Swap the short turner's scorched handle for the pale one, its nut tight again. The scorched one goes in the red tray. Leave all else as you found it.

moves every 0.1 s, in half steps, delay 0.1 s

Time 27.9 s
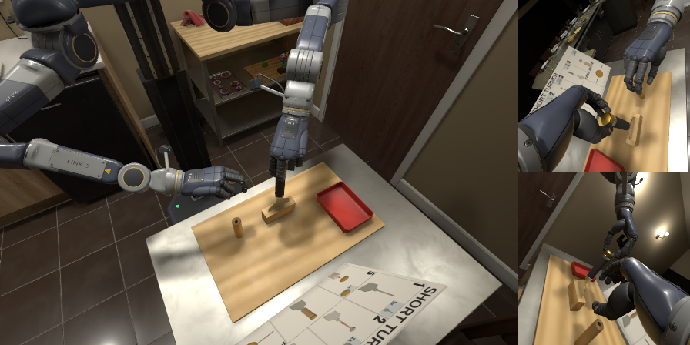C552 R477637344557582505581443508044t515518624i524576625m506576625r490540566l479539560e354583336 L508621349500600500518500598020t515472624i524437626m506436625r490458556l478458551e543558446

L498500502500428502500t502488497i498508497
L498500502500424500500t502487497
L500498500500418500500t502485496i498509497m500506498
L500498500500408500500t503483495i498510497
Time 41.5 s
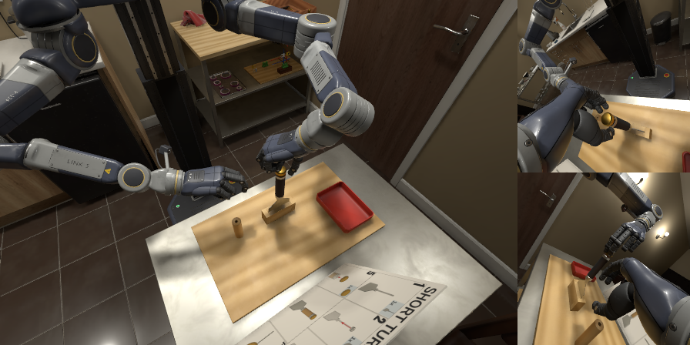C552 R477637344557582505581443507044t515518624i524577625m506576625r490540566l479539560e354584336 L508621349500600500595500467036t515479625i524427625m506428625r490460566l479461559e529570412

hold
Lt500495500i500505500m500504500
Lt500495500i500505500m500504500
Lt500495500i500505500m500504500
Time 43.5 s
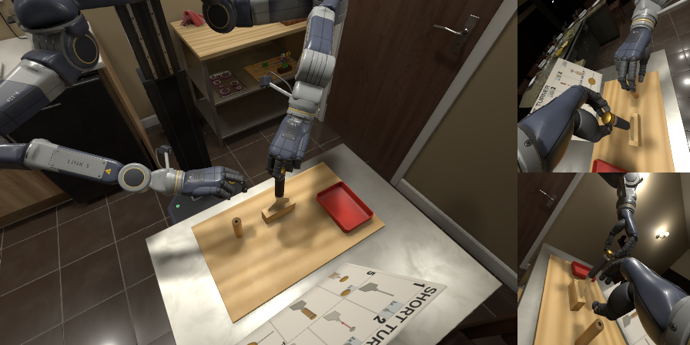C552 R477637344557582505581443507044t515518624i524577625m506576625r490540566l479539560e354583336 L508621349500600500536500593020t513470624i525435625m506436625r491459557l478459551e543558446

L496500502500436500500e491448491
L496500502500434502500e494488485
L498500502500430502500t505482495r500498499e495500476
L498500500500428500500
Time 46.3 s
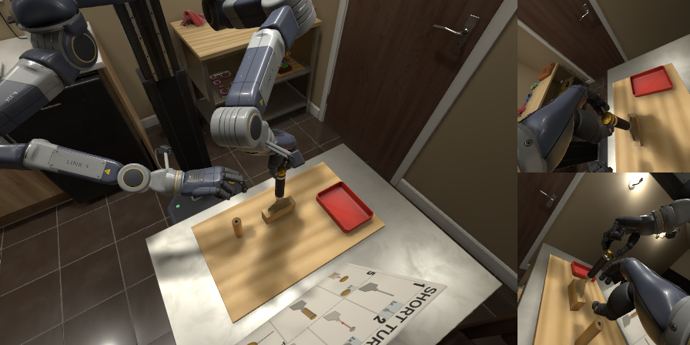C552 R477637344557582505581442507044t515518624i524577625m506576625r490540566l479539560e354584336 L507621349500600500431500428031t516476625i524429626m506431625r490457556l478459551e512547399

L500498504500594500500t500504500r500502507l501502506
L500498504500604500500i499500500m501499500l500500504e529458543
L500500504500606500500r500500504l500500502e542470554
L498500504500606500500r500500502l500500502e557494564
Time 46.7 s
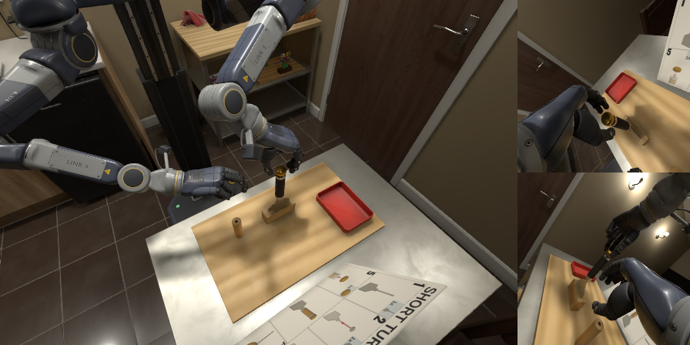C552 R477637344557582505581442507044t515518624i524577625m506576625r490540566l479539560e354584336 L508621349500600500400500495038t516480625i524427626m506428625r490459563l478460556e519539408

L498498502498606500500r500500502e569514577
L500498502498606500500e572526587
L500500504500606500500r500500502l500500502e571538597
L500500502500602500500r500501501e563550598
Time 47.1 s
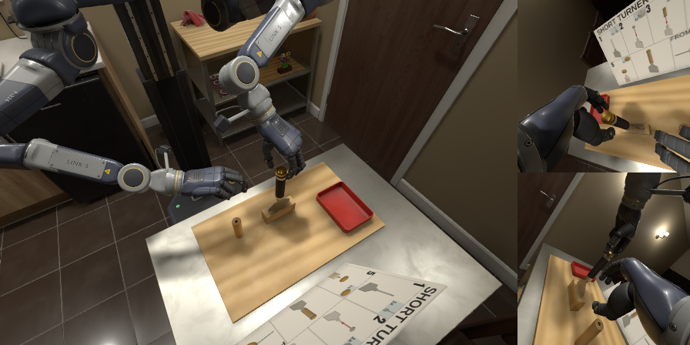C552 R477637344557582505581442507044t515518624i524577625m506576625r490540566l479539560e354583336 L507621349500600501428499569037t516480625i523427626m506428625r490459565l478460558e534544427

L500498502498598500500l501500501
L500498502498588500500l501501501
L500500502498576502500
L500500500500570502500
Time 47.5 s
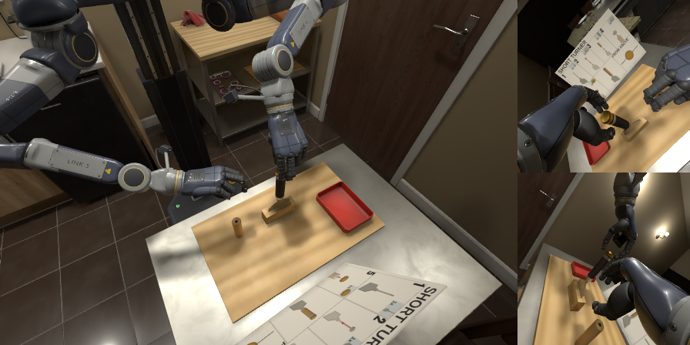C552 R477637344557582505581442507044t515518624i524577625m506576625r490540566l479539560e354584336 L507621349500600500486500599037t516480625i523427626m506428625r490460566l479461560e541551443

L500498500500568500500
L500500500498566500500e510544515
L500500502498566502500e506550503
L500498502500572500500
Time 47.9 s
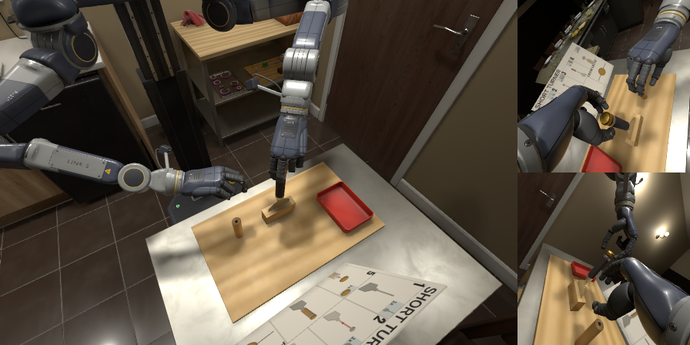C552 R477637344557582505581443507044t515518624i524577625m506576625r490540566l479539560e354584336 L508621349500600500536501593037t516480625i523427626m506428625r490460566l479461560e543560446

L498500502500582498500
L498500500500590500500e488554443
L498500500500598500500
L498500500500606498500e468516405
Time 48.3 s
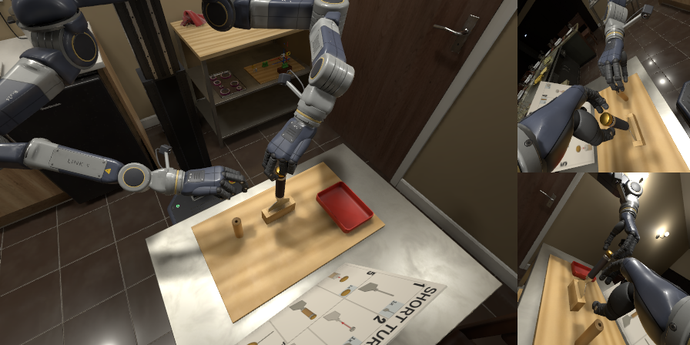C552 R477637344557582505582443507044t515518624i524577625m506576625r490540566l479539560e354583336 L508621349499600500586501551037t516480625i523427626m506428625r490460566l479461560e541571436

L496500502500608498500
L498496502500602498500e448490395
L498498502500584498500
L498498502500560498500
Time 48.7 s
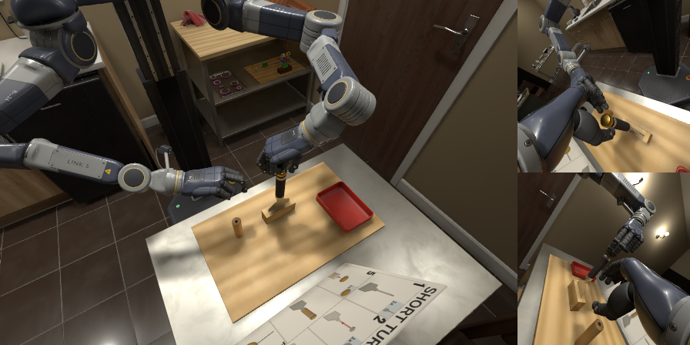C552 R477637344557582505581442507044t515518624i524577625m506576625r490540566l479539560e354583336 L507621349499600499598501481037t516480625i523427626m506428625r490460566l479461560e532571416

L500498504502530498500
L500498502
L500500504500500498500
hold
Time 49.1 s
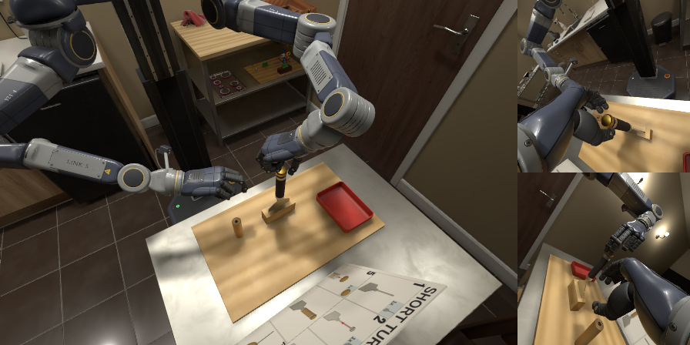C552 R477637344557582505581442507044t515518624i524577625m506576625r490540566l479539560e354583336 L507621349499600500595501468037t516480625i523427626m506428625r490460566l479461560e529570412

L500500502
hold
hold
Lt499493500i500505500m500505500
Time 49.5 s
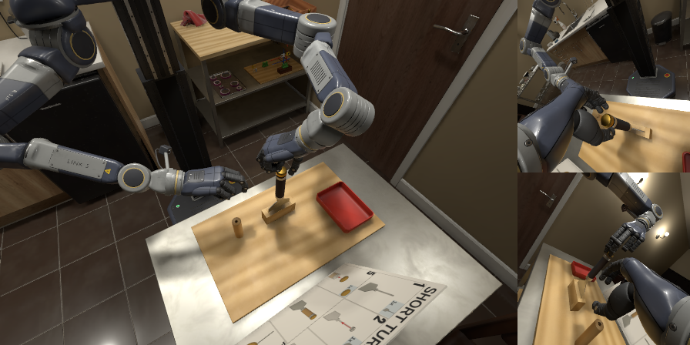C552 R477637344557582505581442507044t515518624i524577625m506576625r490540566l479539560e354583336 L507621349500600500595500468037t516480625i523427626m506428625r490460566l479461560e529570412

hold
Li500506500m500505500
Lt500494500i500506500m500505500
Lt500494500i500506500m500505500
